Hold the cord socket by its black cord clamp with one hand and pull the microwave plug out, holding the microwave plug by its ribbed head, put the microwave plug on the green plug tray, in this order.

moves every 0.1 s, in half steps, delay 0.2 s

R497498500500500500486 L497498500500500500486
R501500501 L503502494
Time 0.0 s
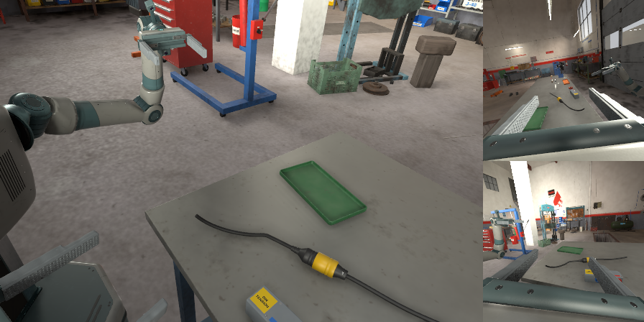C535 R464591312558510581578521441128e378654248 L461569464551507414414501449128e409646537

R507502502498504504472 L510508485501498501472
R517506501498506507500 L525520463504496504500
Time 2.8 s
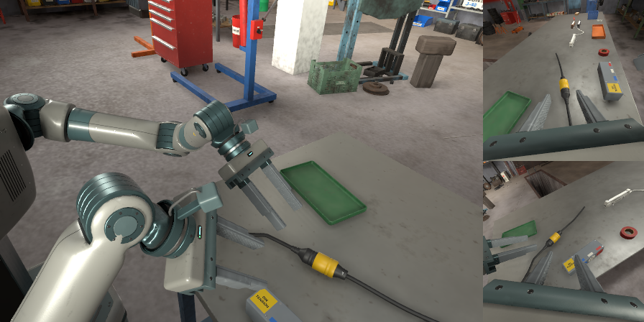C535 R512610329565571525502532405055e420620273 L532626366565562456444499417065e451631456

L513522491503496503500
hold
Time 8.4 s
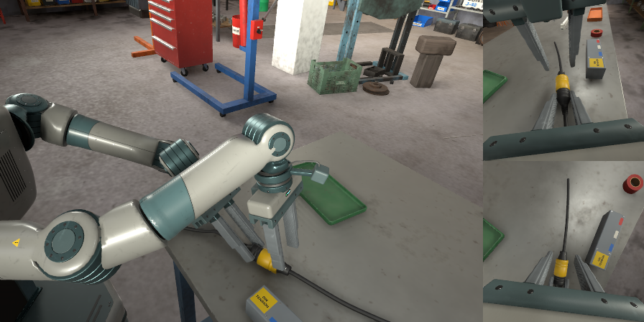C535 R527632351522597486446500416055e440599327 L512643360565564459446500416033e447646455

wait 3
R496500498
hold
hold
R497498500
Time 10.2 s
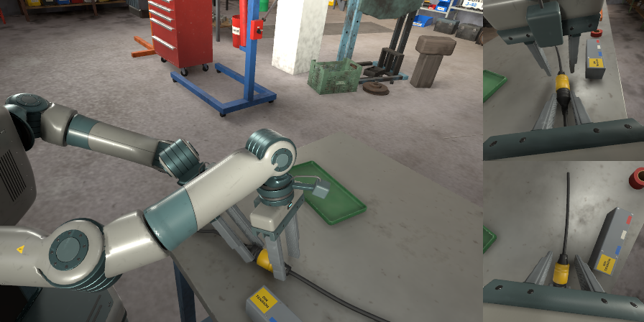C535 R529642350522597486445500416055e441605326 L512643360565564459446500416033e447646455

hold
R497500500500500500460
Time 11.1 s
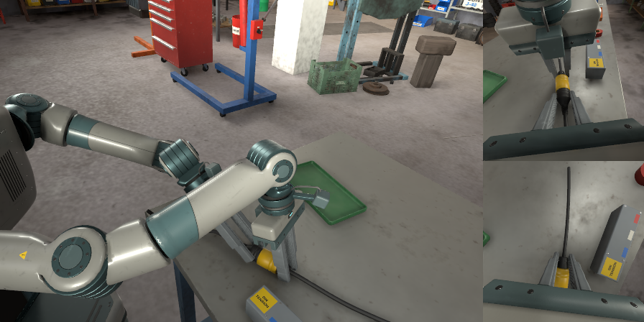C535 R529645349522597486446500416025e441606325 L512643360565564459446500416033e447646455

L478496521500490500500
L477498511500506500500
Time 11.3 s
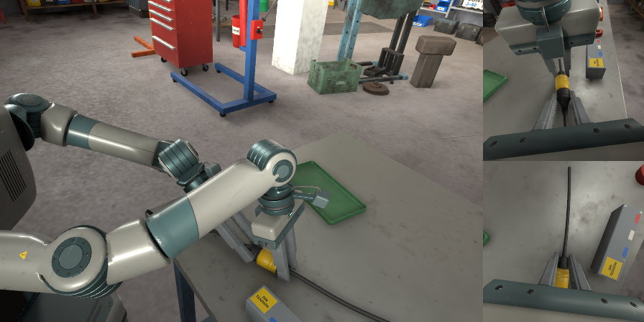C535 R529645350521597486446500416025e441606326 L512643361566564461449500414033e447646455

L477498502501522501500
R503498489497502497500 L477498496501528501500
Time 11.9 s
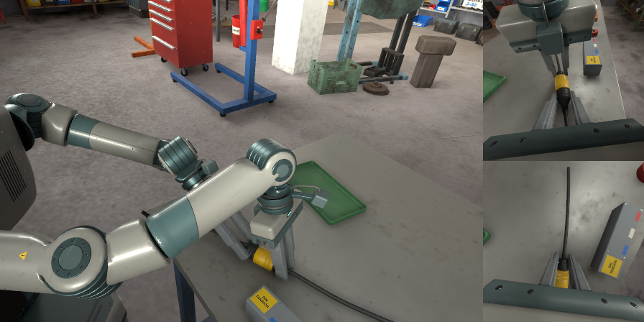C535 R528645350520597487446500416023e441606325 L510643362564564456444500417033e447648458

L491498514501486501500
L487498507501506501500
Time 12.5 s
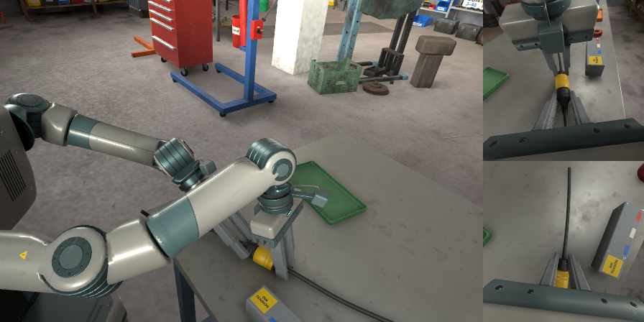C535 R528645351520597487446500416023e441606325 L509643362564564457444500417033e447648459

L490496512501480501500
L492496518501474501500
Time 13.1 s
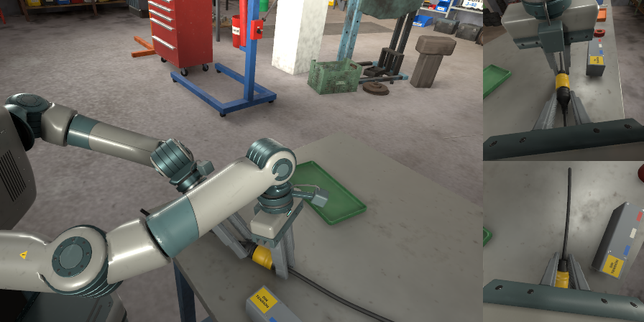C535 R528645351520597487446500416023e441606325 L509643363566564461450499414033e447647458

L480496499501514501500
L484496507501498501500
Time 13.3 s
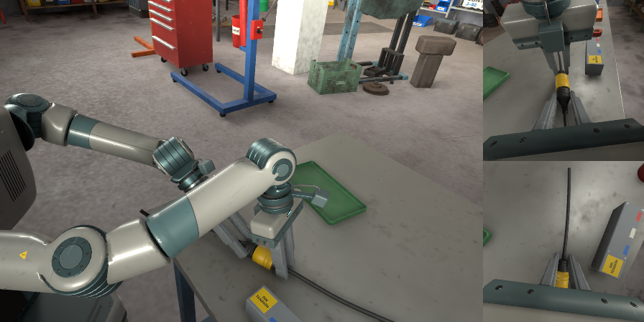C535 R528645351520597487446500416023e441606325 L509643363564563457444500417033e447648460

L483498511501490501500
L480498513
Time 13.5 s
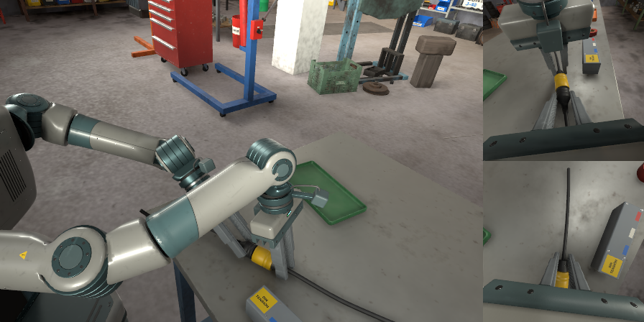C535 R528645350520597487446500416022e441606325 L508643363564564456444500417033e447648460

hold
hold
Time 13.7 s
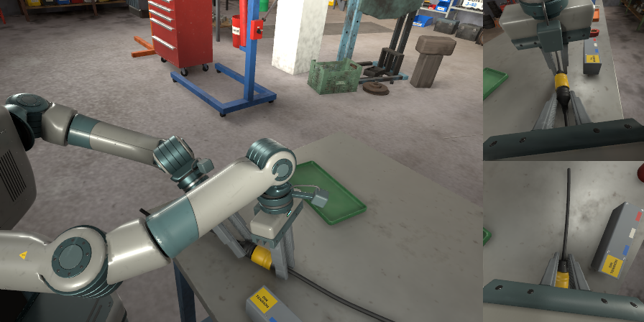C535 R528645351520597487446500416022e441606325 L508643363565563458446499416033e447648460

hold
hold
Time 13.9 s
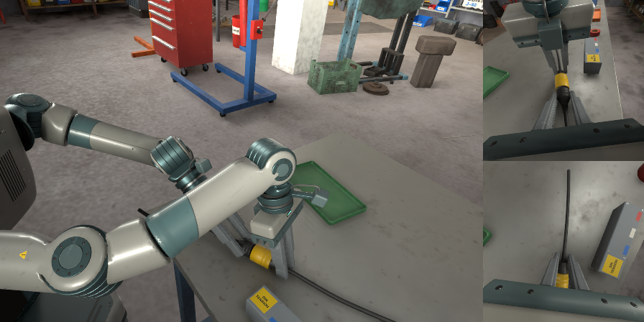C535 R528645351520597487446500416021e441606325 L507643364565563458446499416033e447648460

R497498500500500500500
hold
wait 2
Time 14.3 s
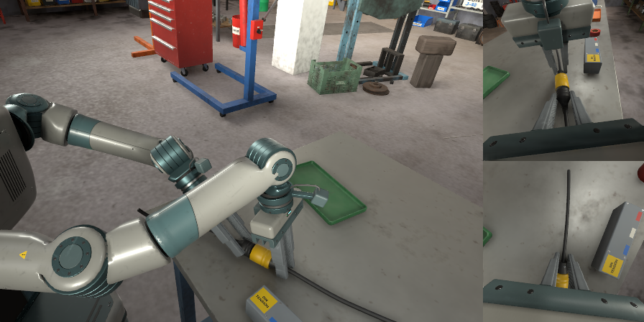C535 R528645351520597488446500416021e441606325 L507643364565563458446499416033e447648460

hold
hold
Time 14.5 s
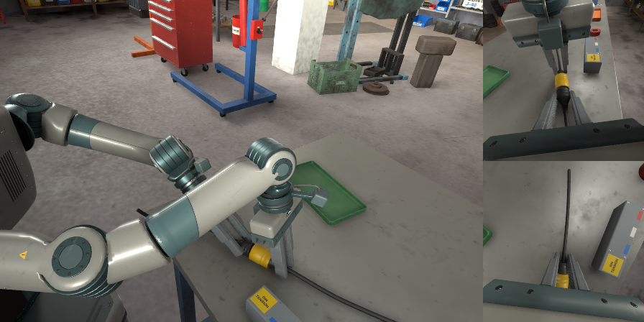C535 R528645351520597488446500416021e441606325 L506643364565564459447500415033e447648460

R497498500500500500500
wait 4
R497498500
hold
hold
hold
R497498500500500500532
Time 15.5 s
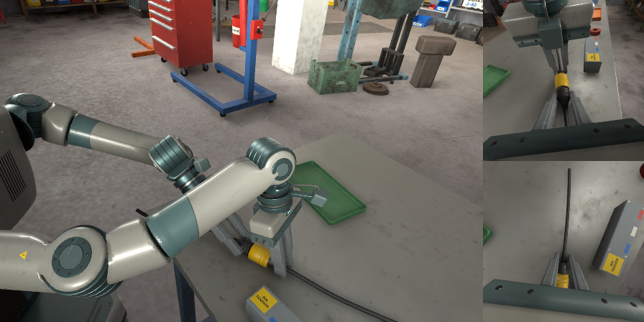C535 R527645352519597488446500416021e441606325 L506643364565564459447500415033e447648460

hold
L496498501
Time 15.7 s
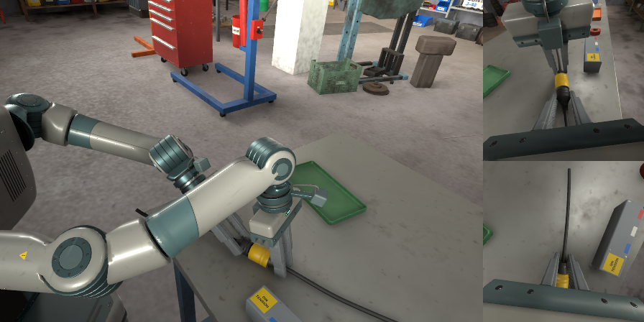C535 R527645352519597488446501416025e441606325 L506643364565564459447500415033e447648460

hold
hold
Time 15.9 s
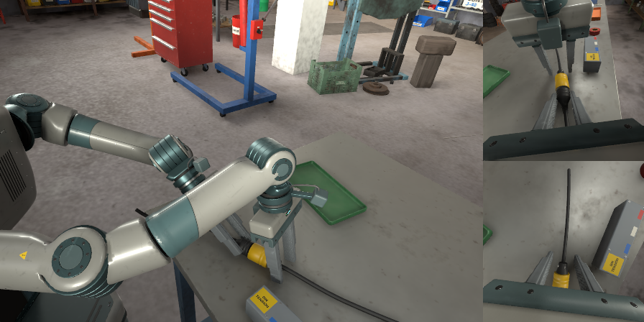C535 R527645352519597488446500416053e441606325 L506643365565564459446500416033e447648460

hold
R494498500496500496500
R493500501495498494500
R484500507
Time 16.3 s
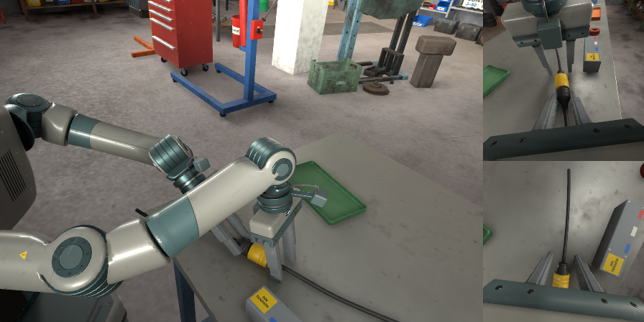C535 R527645352519597488446500416053e441606325 L506643365565564459446500416033e447648460

R478500512
R480498513
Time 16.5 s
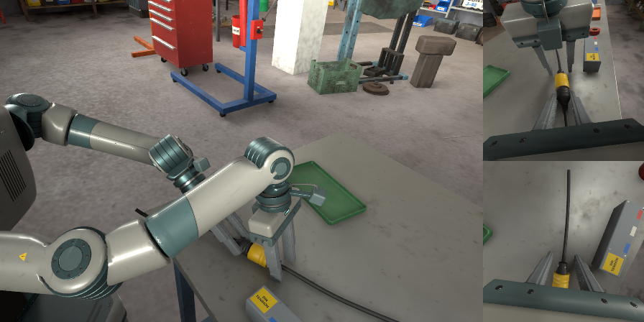C535 R527645352521597487447500415053e441607324 L506643365565564459446500416033e447648460

hold
R491498505500498500500
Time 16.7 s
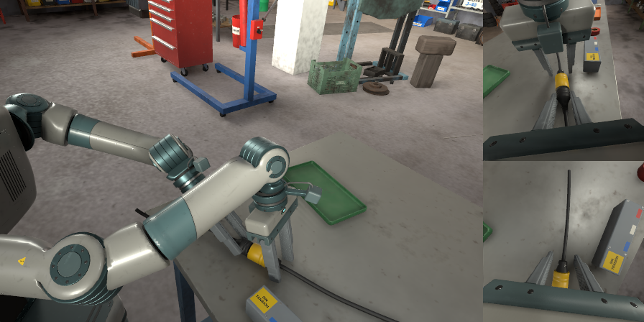C535 R526645353522597486447500415053e441608322 L506643365565564459446500416033e447648460

R496498501500498500460
R496498501500498500460
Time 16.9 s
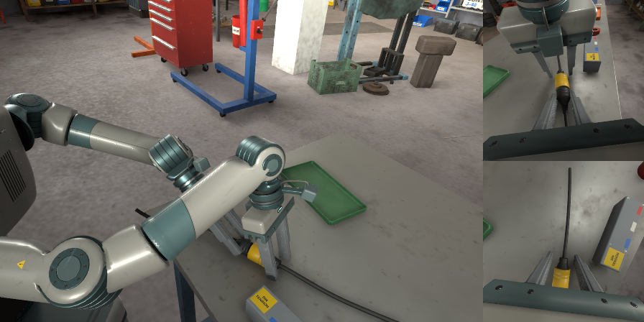C535 R525645353522597486447500415053e441609322 L506643365565564459446500416033e447648460

R497498500500500500460
R497498500500500500475
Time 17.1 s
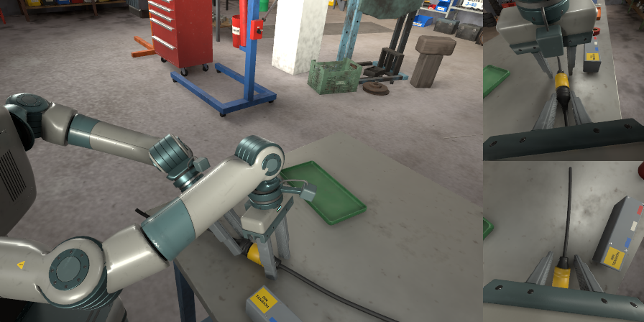C535 R525645353522597486448500415032e441609322 L506643365565564459446500416033e447648460

hold
hold
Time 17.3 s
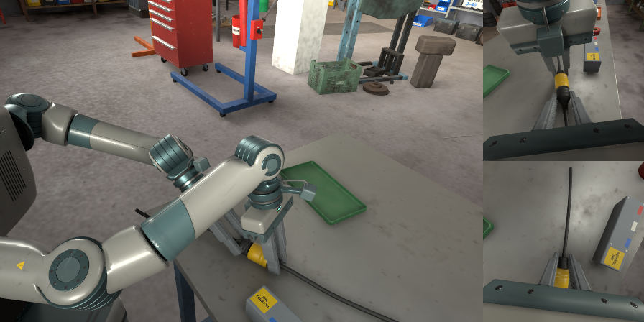C535 R525645353522597486448500415025e441609322 L506643365565564459446500416033e447648460

L491498511500488500500
L487498518500480500500e503490503
L482498516500490500500e505480520
L481498509500506500500e505478534
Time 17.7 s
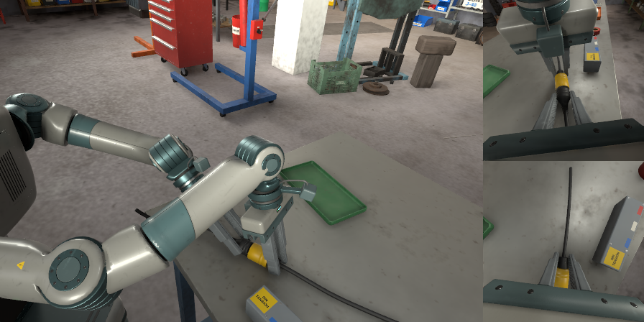C535 R524645354522597487448500415025e441609322 L506643365565564460448500415033e447648460

L480496502501524501500
L477496496501530501500
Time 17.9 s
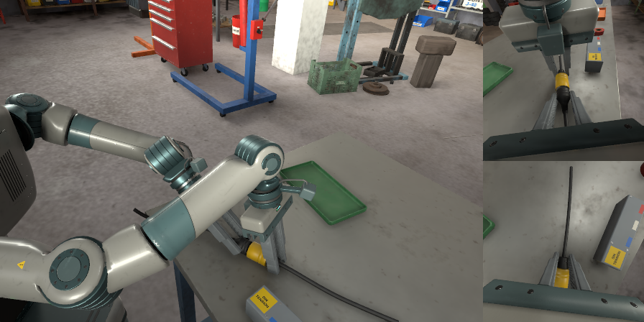C535 R524645354521597487448500414025e441609322 L505643366567563462451499413033e447646462

R504498493 L480496499501516501500
L486496505501496501500
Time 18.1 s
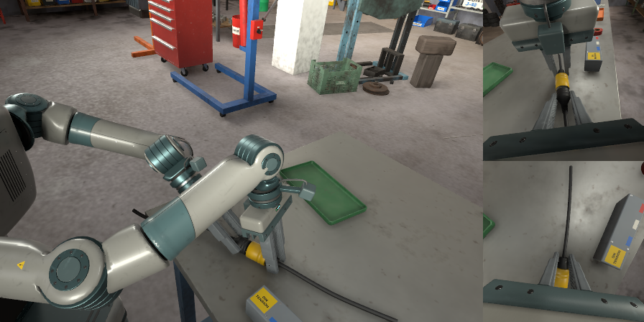C535 R524645354521597487448500414025e441609322 L504643366565563458446499416033e447645465

L490496510501480501500
L491496514501474501500
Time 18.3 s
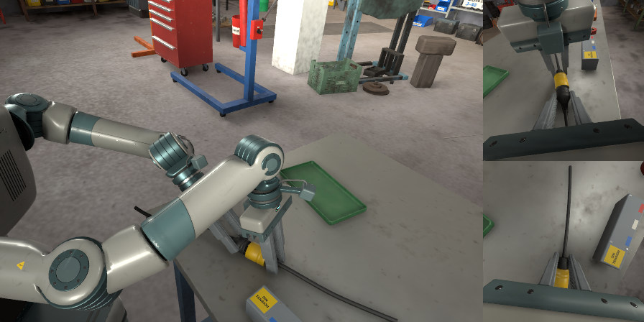C535 R523645354521597487448500414025e441609322 L504643366563564456443499418033e447645466

L491498511501486501500
L489498505503506500500
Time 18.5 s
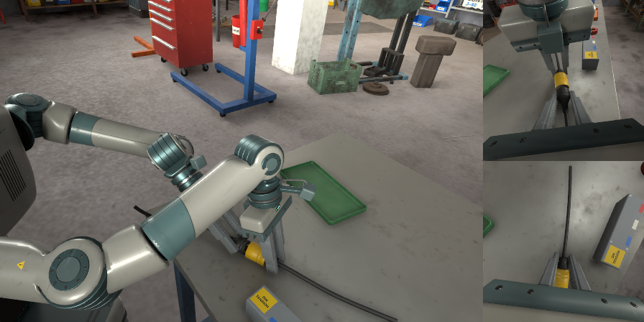C535 R524645354521597487448500415025e441609322 L504643366565564459447499415033e447645464

L484498498503522500500
L482496495501530501500
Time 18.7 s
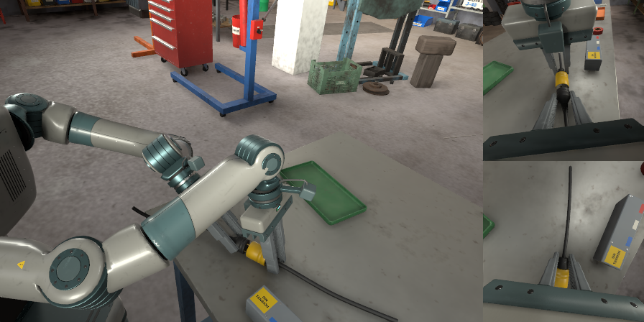C535 R524645354521597487448500415025e441609322 L504643367567564462451499413033e447645464

L487498495500514500500
L493498501500496500500
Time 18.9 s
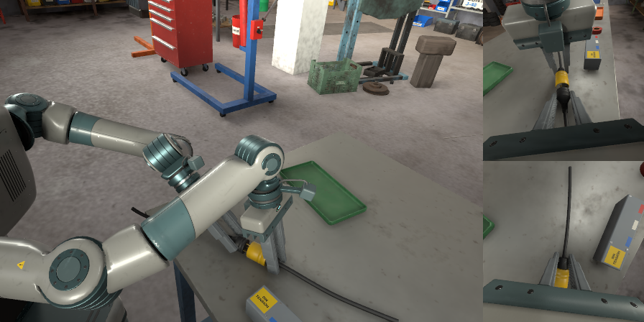C535 R524645354522597487448500415025e441609322 L503643367565564459446500416033e447645466

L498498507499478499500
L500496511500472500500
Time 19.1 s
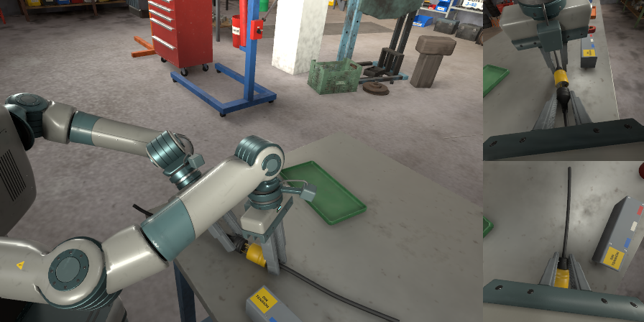C535 R524645353522597486448499414024e441609322 L502643367563564456443500418033e447645466

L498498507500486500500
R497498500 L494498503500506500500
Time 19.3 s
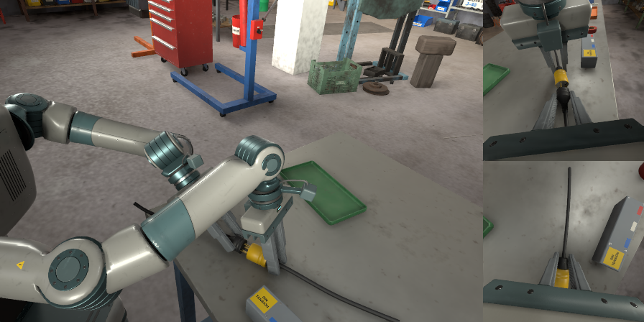C535 R524645353522597486448500415024e441609322 L502643367565564459447500415033e447645465

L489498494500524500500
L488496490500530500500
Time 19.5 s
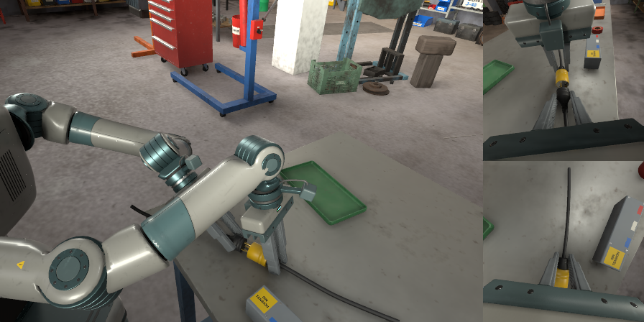C535 R525645354522597486447500415024e441609322 L502643368567564462451500413033e447645464

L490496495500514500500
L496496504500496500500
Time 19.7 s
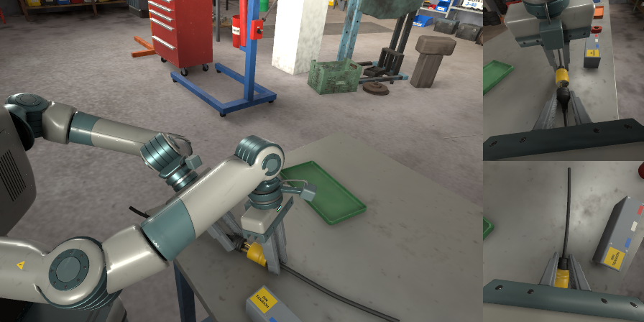C535 R525645353522597486448500415024e441609322 L501643367564564458445500416033e447645466

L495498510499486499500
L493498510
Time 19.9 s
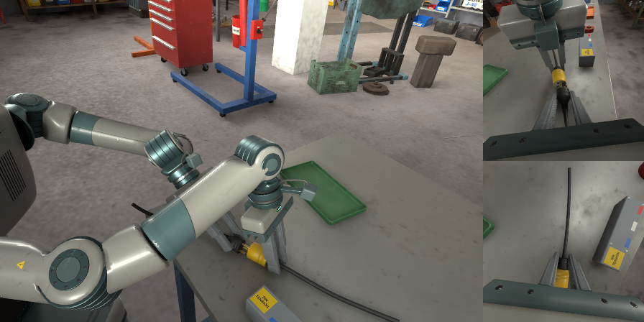C535 R525645353522597486448500415024e441609322 L501643367562564455442500419033e447645467

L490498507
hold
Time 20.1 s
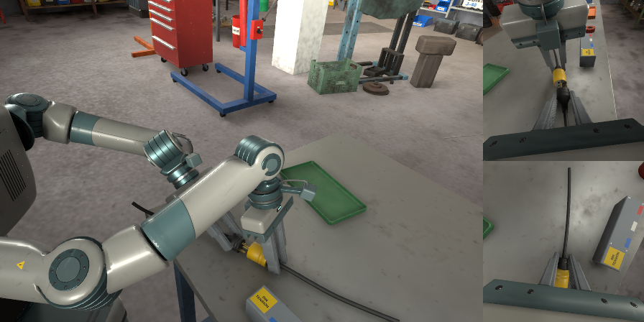C535 R525645353522597486448500415024e441609322 L501643368564564458445500417033e447645466

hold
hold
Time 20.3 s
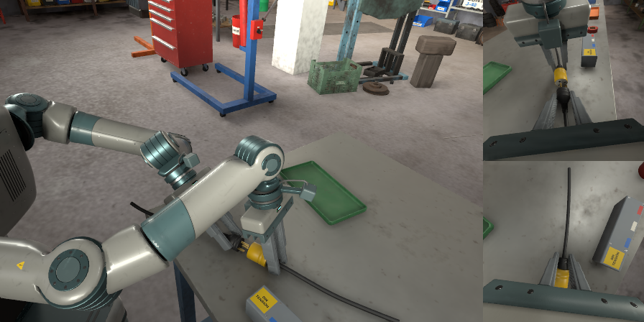C535 R525645353522597486448500415024e441609322 L500643368565564459446500416033e447645467

hold
hold
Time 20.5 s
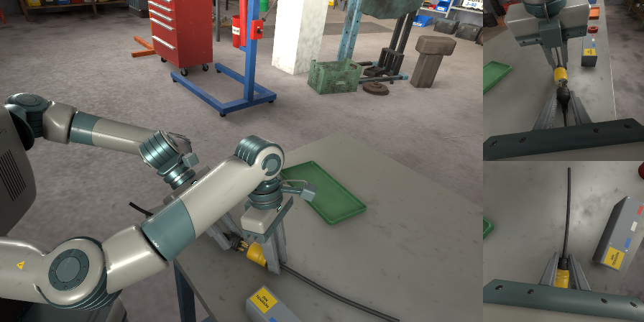C535 R525645353522597486448500415024e441609322 L500643368565564459446500416033e447645467

hold
L499498499
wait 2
L487494507
L480488513
L486472524
R497498500500500500526 L503458530
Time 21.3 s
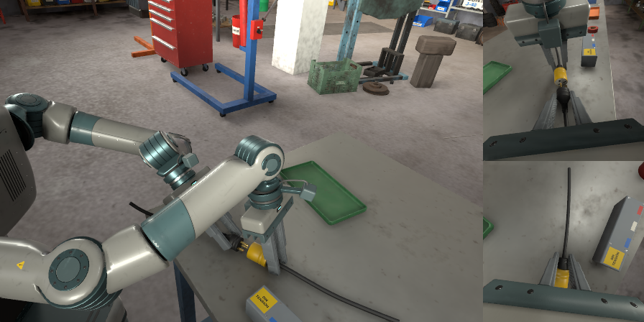C535 R525645353522597486448500415024e441609322 L499643368565564459446500416033e447645467

L531446539
R497496500 L555442550501500501500
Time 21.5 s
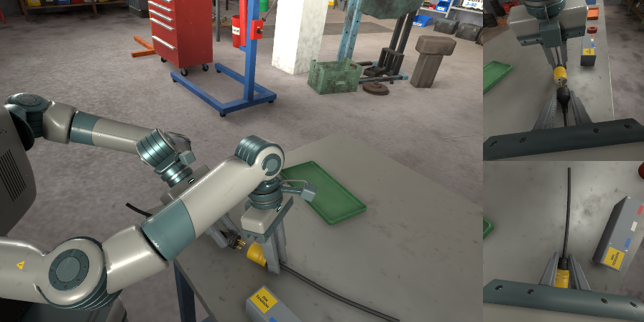C535 R525645353522597486448500415026e441609322 L498641370565564459446500416033e447644468

R496484501 L580444562501498501500
R493470501 L598450570500496500500
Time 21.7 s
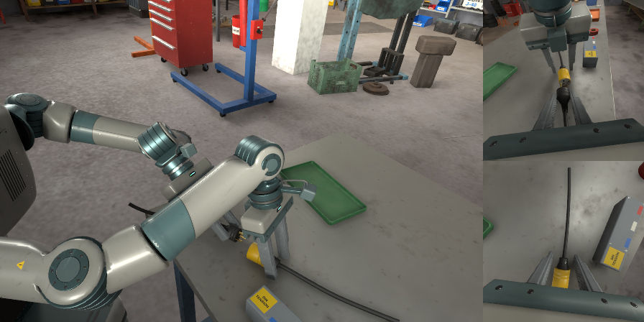C535 R525645353522597486448500415050e441609322 L500637373565564459446500416033e448641470

R486446500501500499500 L609456576
R479428495504500496500e495456483 L615466579499494499500
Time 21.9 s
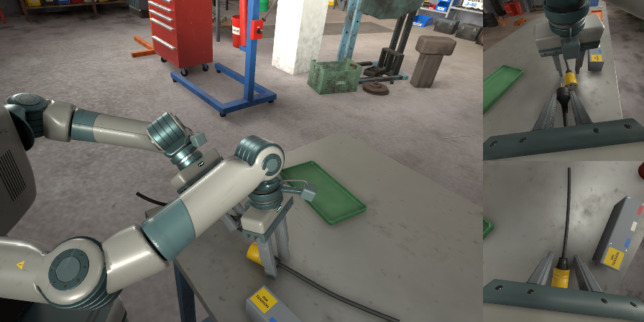C535 R524644353522597486448500415050e441608322 L507633378564565459447500415033e448637473

R473418489514496492500e484450441 L619474580
R469418485525492485500e475466406 L619482580500494497500
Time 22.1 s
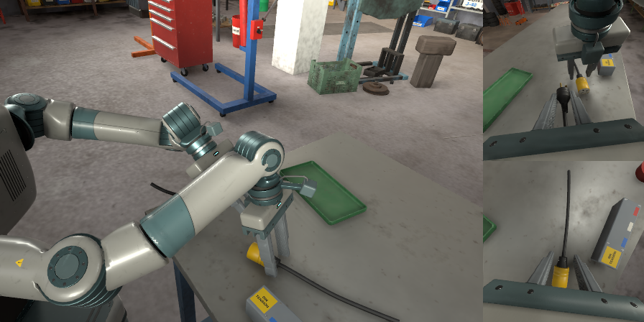C535 R524640354522597487448500415050e440605321 L516630383565565460447500415033e448635476

R467422479535490481500e468492384 L622490580501494499500
R464428473540488479500e464516377 L622498580501492499500
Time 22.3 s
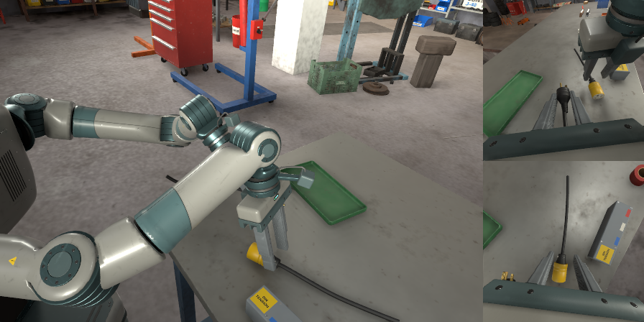C535 R522634353525596490449504414050e439601315 L525628390565565460449499414033e448632478

R460434466542488477500e462530377 L622506580
R456438462542486477500e455536375 L619516580500492497500
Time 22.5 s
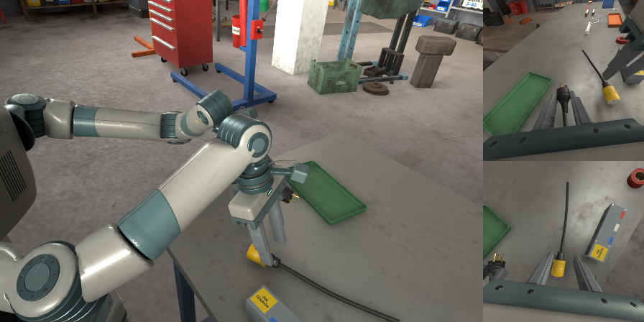C535 R520628351530595499452515414050e436601305 L535627396566565462450500414033e449630478

R455442457542486477500e451548384 L612522576
R455446457540488476500e448548389 L598530567500494497500
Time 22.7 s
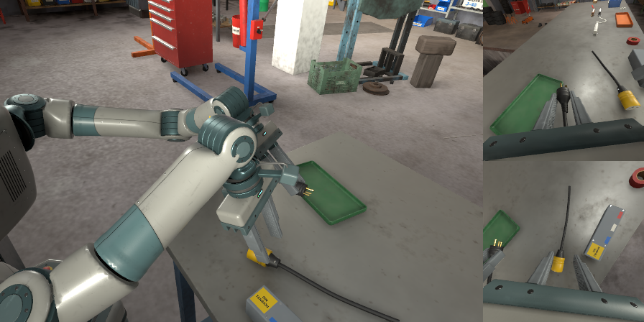C535 R517623349536593511456527414050e433604295 L545628402566565463451500413033e449628478

R460456461536490480500e452550411 L576534552
R467466468529492484500 L551530537
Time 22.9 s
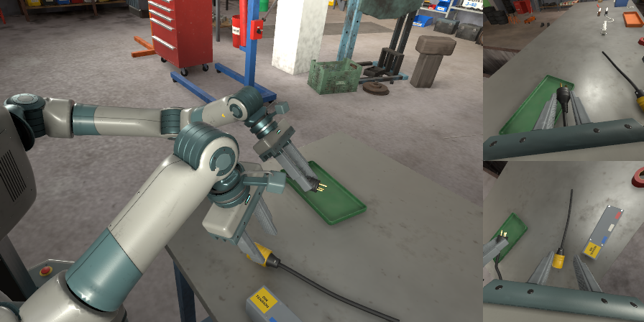C535 R513619346541588522461539416050e429607286 L554630408567565464453500412033e449627477

R477480478519494491500 L528522521
hold
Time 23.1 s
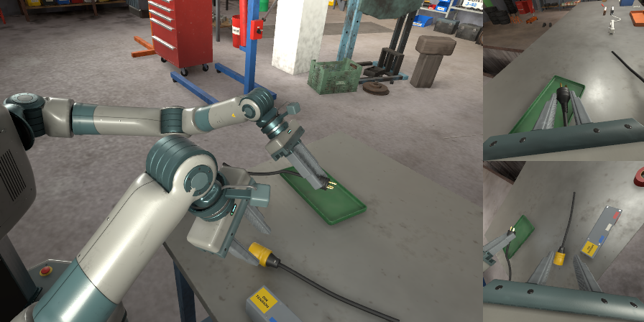C535 R510615343546583531466549420050e425611279 L560633412568564464453500412033e449627476

hold
hold
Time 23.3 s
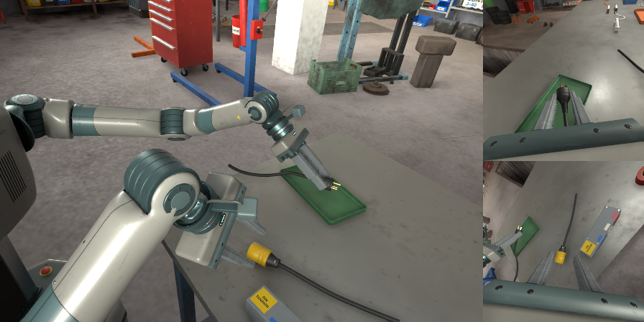C535 R509614341547580536468554422050e423612277 L562635414568564465454500411033e450627476

hold
L497508500
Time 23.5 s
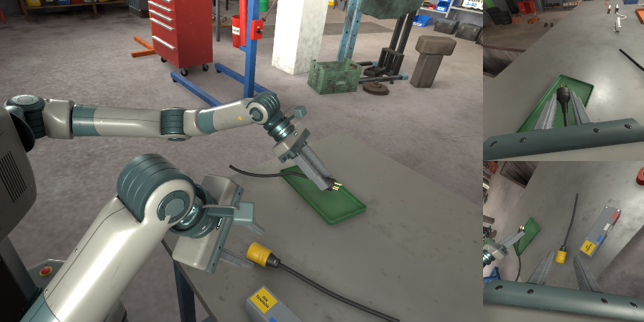C535 R508614341547580537469555422050e423613276 L563635414568564465454500411033e450627476

L497516500
L496528501
